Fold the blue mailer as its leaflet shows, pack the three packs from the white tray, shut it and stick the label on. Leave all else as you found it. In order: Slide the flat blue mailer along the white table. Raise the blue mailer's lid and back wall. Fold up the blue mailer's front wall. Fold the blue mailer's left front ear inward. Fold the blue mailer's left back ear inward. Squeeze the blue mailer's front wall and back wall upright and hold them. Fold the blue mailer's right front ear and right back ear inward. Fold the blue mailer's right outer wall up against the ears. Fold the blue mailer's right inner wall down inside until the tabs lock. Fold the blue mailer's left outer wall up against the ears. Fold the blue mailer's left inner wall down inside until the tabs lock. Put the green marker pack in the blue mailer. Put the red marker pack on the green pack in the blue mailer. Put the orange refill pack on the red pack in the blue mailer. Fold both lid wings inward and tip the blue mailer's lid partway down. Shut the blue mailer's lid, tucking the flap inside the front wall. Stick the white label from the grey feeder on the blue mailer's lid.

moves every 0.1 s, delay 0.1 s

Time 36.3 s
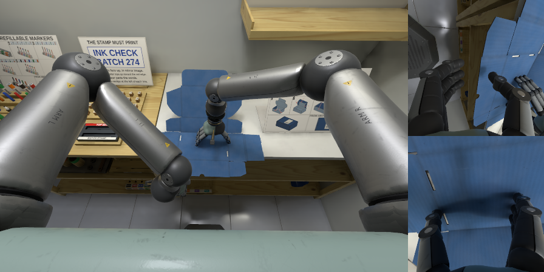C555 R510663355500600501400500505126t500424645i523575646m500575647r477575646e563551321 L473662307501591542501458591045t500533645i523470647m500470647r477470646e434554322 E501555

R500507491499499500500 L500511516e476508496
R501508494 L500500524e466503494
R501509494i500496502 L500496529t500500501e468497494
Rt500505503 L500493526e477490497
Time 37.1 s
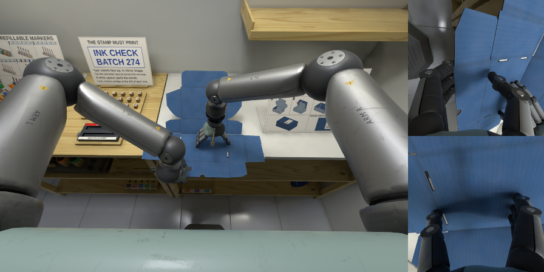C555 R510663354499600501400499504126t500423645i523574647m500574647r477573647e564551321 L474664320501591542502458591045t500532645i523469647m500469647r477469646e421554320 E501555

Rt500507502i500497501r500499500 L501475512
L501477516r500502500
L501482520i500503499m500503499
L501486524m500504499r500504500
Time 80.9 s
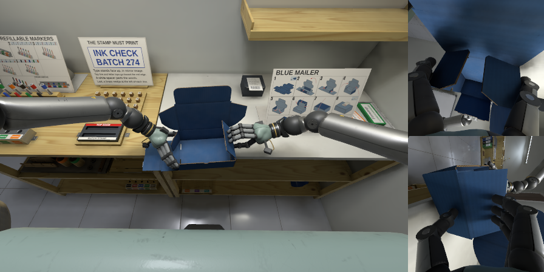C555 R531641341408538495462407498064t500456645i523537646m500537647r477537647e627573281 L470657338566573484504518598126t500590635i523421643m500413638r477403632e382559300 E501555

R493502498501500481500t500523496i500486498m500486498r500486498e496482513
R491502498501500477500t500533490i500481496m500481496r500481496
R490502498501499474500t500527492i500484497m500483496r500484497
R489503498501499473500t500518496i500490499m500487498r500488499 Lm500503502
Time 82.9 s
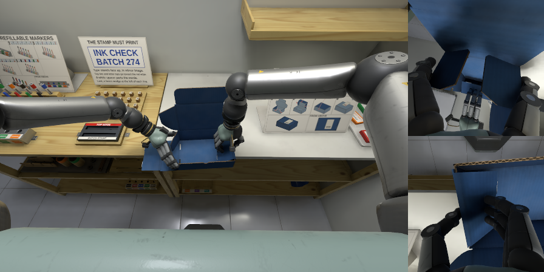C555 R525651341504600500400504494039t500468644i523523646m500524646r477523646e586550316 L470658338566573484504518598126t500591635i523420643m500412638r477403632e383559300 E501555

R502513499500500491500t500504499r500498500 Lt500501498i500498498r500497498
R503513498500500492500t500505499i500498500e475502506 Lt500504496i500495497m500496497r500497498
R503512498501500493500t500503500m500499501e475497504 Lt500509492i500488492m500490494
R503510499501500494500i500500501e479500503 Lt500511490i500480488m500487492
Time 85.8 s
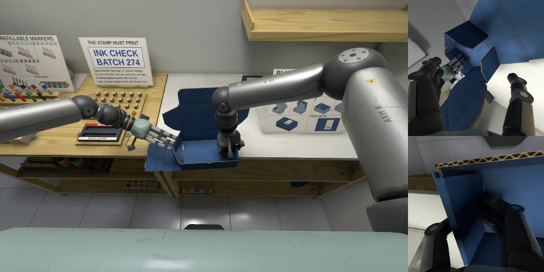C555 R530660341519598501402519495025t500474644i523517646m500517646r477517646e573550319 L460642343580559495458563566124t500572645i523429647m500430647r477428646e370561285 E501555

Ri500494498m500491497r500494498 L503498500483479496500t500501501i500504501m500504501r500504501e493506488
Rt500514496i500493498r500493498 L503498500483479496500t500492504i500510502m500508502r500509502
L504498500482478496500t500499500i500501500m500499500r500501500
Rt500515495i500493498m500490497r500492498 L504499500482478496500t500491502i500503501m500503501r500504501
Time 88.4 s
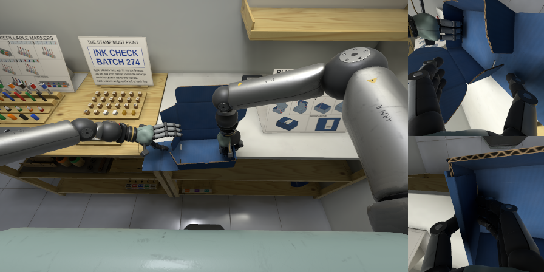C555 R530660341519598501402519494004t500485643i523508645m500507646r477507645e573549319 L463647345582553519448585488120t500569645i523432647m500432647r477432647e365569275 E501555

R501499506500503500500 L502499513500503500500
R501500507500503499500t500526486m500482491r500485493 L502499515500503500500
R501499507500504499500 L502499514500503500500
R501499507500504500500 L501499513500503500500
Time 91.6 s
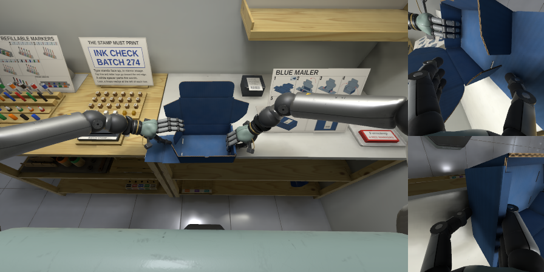C555 R532662348454589501411454498007t500485643i523511646m500510646r477510646e612560303 L465649354583553516448585491117t500567646i523432647m500432647r477432647e371571285 E501555

hold
R505517498 Lt500516494
Lt500516494
R505516498i500497500m500496500r500498500 Lt500508497i500501500m500501500r500502500
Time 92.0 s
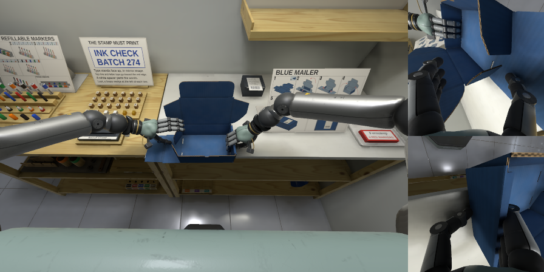C555 R532662348454589501411454498008t500485642i523511646m500511646r477511646e612560303 L465649355583553516448585491118t500568646i523432647m500432647r477432647e371571285 E501555

R503508498i500499500m500499500r500499500 Lt500499499i500504500m500505500r500505500
R502501499499501500500i500501500m500500499r500501500e499497502 Lt500494499i500508500m500508500r500508500
R500498499499500495500t500499500m500500499 L500503499500500500500t500492499i500510500m500510500r500510500
R499496499500500490500i500501500m500501500r500501500 Lt500493500i500511500m500511500r500511500
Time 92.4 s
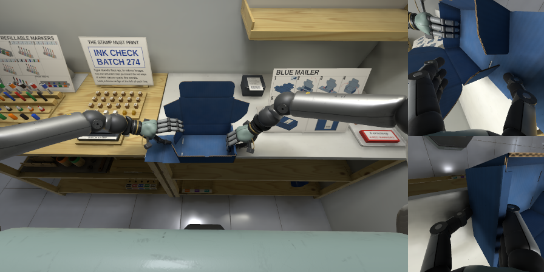C555 R532662347455589500411455499009t500485643i523512647m500511647r477511647e612559303 L464650354583553516447585490111t500564646i523435647m500435647r477436647e371571285 E501555

R498494498500500487500t500498500i500502500m500501500r500501500 Lt500494500i500511500m500511500r500511500
R498493497500500485500t500497500i500504500m500503500r500503500 Lt500495500i500511500m500511500r500512500
R498493498500501485500t500492501i500509500m500509500r500509500 Lt500494500i500511500m500511500r500512500
R499491499501501485500t500488501i500512500m500513500r500513500 L498498499t500493500i500511500m500511500r500512500
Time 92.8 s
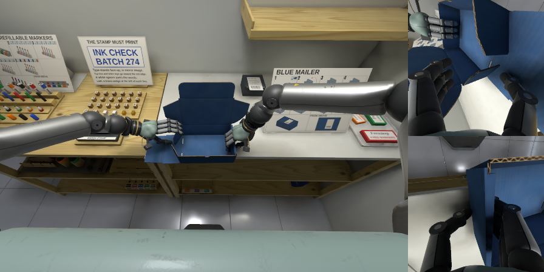C555 R532660346470596500404470499011t500484643i523513647m500512646r477512647e604554308 L464650353583553516448585491091t500557645i523448647m500448647r477449647e370571283 E501555

R499477499500500486500t500485501i500514500m500515500r500515500 L487490499t500492500i500511500m500511500r500512500
R498462499500500489500t500484501i500513500m500514500r500514500 L474482496t500491500i500511500m500512500r500512500
R491458499500500492500t500484501i500513500m500513500r500513500e478472508 L468486488500499501500t500490500i500510500m500510500r500505500
R483463499500500495500t500485501i500512500m500513500r500513500e475475508 L469496480500498501500t500490500i500505500m500505500r500505500
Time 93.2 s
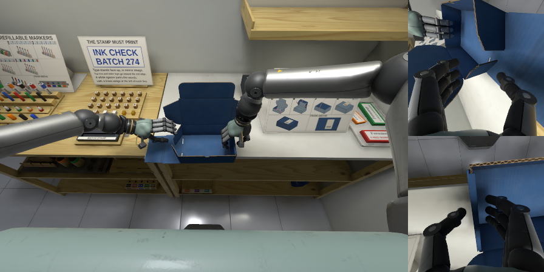C555 R532650346493600500400493500040t500470644i523528647m500528646r477528647e594545312 L458646352583553516448585490068t500549645i523462647m500463647r477464647e367568279 E501555

R471474500500500500500t500486500i500512500m500513500r500513500 L468502477500498501500t500491500i500504500m500504500
R461487500500500504500t500487500i500512500m500512500r500512500 L469505476499498501500t500490500
R457492500500500506500t500487500i500512500m500512500r500512500 L469506476499498502500t500497499i500504499m500503499r500503499
R457493500500500507500t500487500i500512500m500512500r500512500 L470506476500498502500t500486497i500509498m500508498r500508498
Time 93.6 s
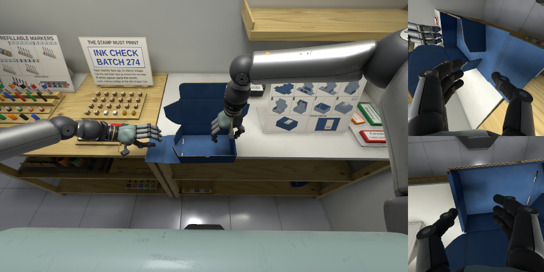C555 R522639346495600501400495500068t500455645i523540647m500541647r477541647e585539316 L446646345582554518447584489054t500540646i523468647m500468647r477468647e361564268 E501555

R457494500500500508500t500487500i500512500m500512500r500512500 L470505475500498502500t500498500i500501500m500500499r500501500
R456496499500500508500t500486500i500512500m500512500r500512500e477506506 L471507475500498501500t500496499i500501500m500501500r500501500
R456502498500499507500t500487500i500512500m500512500r500512500e474508506 L477515479500498501500t500501501i500496501m500496501r500496501
R457508499500500506500t500490500i500512500m500512500r500512500e470512505 L486524485
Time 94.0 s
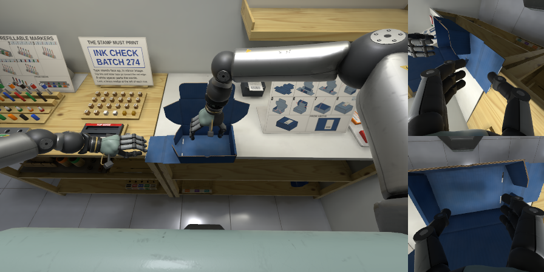C555 R500637347484599500401484500100t500439645i523557647m500557647r477557647e575542319 L430650333580557521445582486042t500532645i523472646m500472646r477472646e357561256 E501555

R458511500500500506500t500490500i500512500m500511500r500511500 L496532493
R461510500500500505500t500489498i500511499m500511499r500511499 L505533498
R477506499501500503500t500487495i500511497m500511497r500510497 L506522499
R494502498t500486492i500510495m500511495r500511495
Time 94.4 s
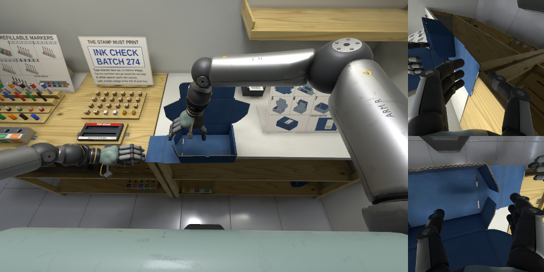C555 R481640347476597500403476500126t500426645i523572647m500572647r477572647e563547321 L428662329579557522445582486045t500532645i523470647m500470647r477470646e358565258 E501555

Rt500486491i500511493m500511493r500511493
R502499498500500501500t500486490i500512492m500511492r500512492
Rt500490493m500509494
Rt500495496r500506496
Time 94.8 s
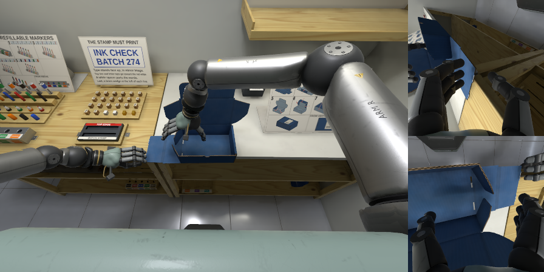C555 R479641347475597500403475500126t500412637i523584640m500584640r477584640e562548321 L428664329579557522445582486045t500532645i523470647m500470647r477470646e358566259 E501555

R501502500t500499499
R502513499t500501501i500501499 L502499499
R502524499500499501500 L503499499499499501500
R502529499
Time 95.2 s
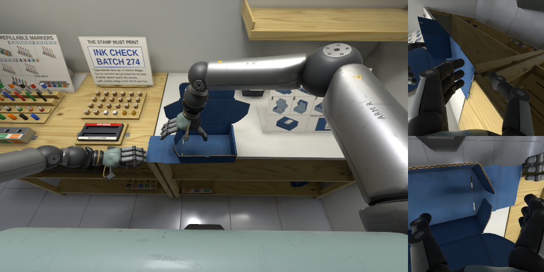C555 R479644347475597500403475500126t500407633i523590637m500590637r477590637e562549321 L428664329579557522445582486045t500532645i523470647m500470647r477470646e358566259 E501555

R503529500 L502498499500499500500
R502528499500500501500e495515499
R501526499 L502499498
R501514499 L502499499
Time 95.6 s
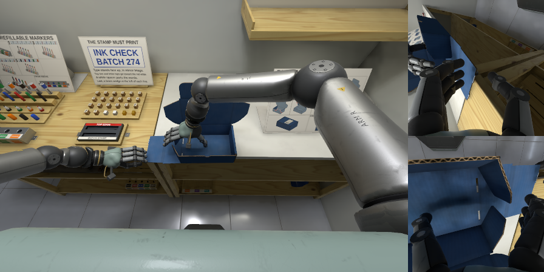C555 R479655347474597499403474499126t500408634i523590636m500590637r477590637e561557320 L428664329579558522445582484045t500532645i523470647m500470647r477470646e358566258 E501555

hold
R502504499
Rt500502502
Rt500503502
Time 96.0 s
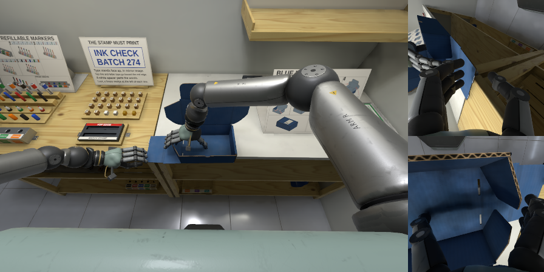C555 R479660347475597500403475499126t500407633i523590636m500590637r477590637e559559321 L429665329579558523445582484045t500532645i523470647m500470647r477470646e359566259 E501555

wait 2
Rt500503503
Rt500504503
hold
L502499499
Rt500506503m500499501r500498501
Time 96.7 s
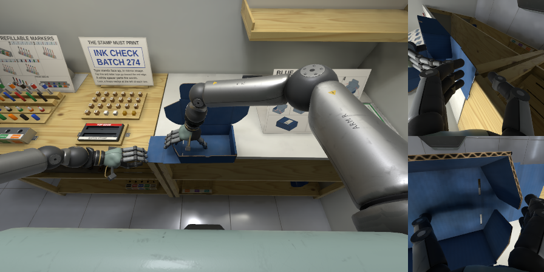C555 R479660348476597500403476499126t500408634i523590636m500590637r477590637e558559321 L429665329579558523445582484045t500532645i523470647m500470647r477470646e358566259 E501555

R503503499t500507505i500496503m500495504r500495504 L508498501
R505503499500500505500t500510507i500493506m500492506r500492506 L518498502
R507503499t500512508i500490507m500489507r500489507 L525498502
R509502499499499506500t500514509i500488507m500488507r500488507 L527497503
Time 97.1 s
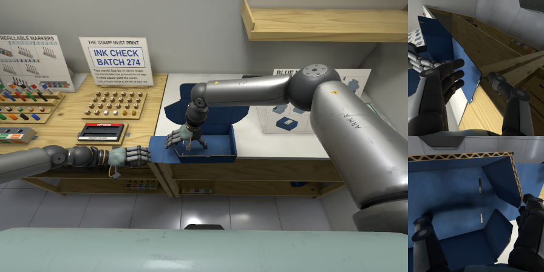C555 R480660348475597500403475499126t500410636i523586640m500585641r477585641e560559321 L434664330579558522445582484045t500532645i523470647m500470647r477470646e359567260 E501555

R509502499499499507500t500515508i500488506m500488505r500488505 L520497502e503502509
R509503499500500507500t500515506i500488504m500494503r500494503 L510498501
R508503499500500507500i500495502m500495501r500496501 L503491500499499500500
R508504499i500503499m500496500r500495500 L501478500499499501500
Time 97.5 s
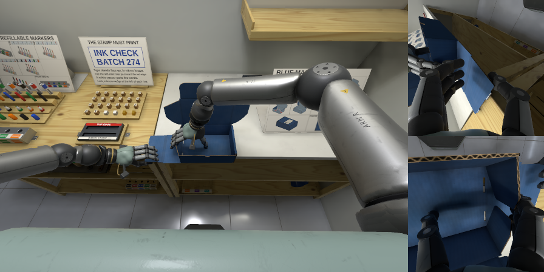C555 R482658348473596500404473499126t500418641i523574646m500573646r477574646e564558321 L441663331579558522445582484045t500532645i523470647m500470647r477470646e360568263 E501555

R507505498499499506500t500505503i500496502m500495502r500494502 L503471503499501502500
R507506498t500518507i500487504m500489504r500488504 L506471509499503503500
R506507499t500532508i500477506m500482505r500482505 L509472514499504504500
R505508499500500505500t500532507 L511473517499504504500
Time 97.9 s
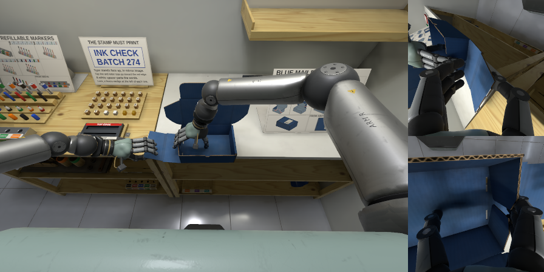C555 R485657348471596500404471499121t500426645i523567648m500565649r477566649e568558321 L442651333577561520441580484045t500533645i523470647m500470647r477470646e359563262 E501555

Rt500534506i500483500m500485500r500484500 L511476519499505504500
Rt500528505 L512479522500505503500t500499499
R497509498t500520504i500496498m500497498r500496498 L513481523500505502500
Rt500513500i500500498m500501497r500500498 L514481523500506501500t500498499
